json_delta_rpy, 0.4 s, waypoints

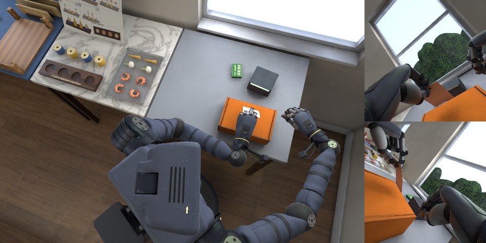R 652 -48 978, 10 64 -77, 12 76 64, 0, tips 15 42 124, 22 51 126, 4 50 125, -12 51 122, -28 53 109. L 523 52 1029, 66 40 -64, -54 -33 -77, 0, tips 15 -42 123, 23 -52 125, 6 -53 124, -10 -43 56, -22 -42 51. Base. Camera 94 -93 2010, 17 31 -94, 77 -64 -7

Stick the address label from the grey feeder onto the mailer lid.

{"right": {"position": {"x": -20.8, "y": 58.4, "z": -0.5}, "rotation": {"roll": 0.0, "pitch": 0.0, "yaw": 0.5}, "thumb": {"thumb_x": 0.0, "thumb_y": 2.4, "thumb_z": -0.7}, "index": {"index_x": -0.9, "index_y": -3.4, "index_z": -1.1}, "middle": {"middle_x": 0.1, "middle_y": -0.9, "middle_z": 0.2}, "ring": {"ring_x": 0.0, "ring_y": 0.5, "ring_z": 0.0}, "little": {"little_x": 0.1, "little_y": 0.0, "little_z": 0.0}}, "left": {"position": {"x": -5.9, "y": -3.4, "z": -37.1}, "rotation": {"roll": 2.9, "pitch": -5.0, "yaw": -0.2}, "thumb": {"thumb_x": 2.6, "thumb_y": -15.6, "thumb_z": -6.5}, "index": {"index_x": -1.6, "index_y": 10.0, "index_z": -4.3}, "middle": {"middle_x": -0.9, "middle_y": 8.9, "middle_z": -5.0}, "ring": {"ring_x": -0.3, "ring_y": 0.4, "ring_z": -0.5}, "little": {"little_x": 0.7, "little_y": 0.9, "little_z": 0.9}}}
